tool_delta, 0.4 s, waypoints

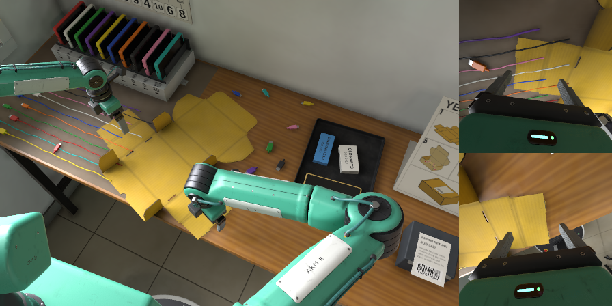R -100 996 405, -4 100 5, 68 7 -73, 100. L -404 994 724, 5 100 -5, 69 -7 -72, 100. Base. Camera 1044, -3 86 51, 100 4 0

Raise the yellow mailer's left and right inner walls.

R504489520 L504493521500499501500 B500500500
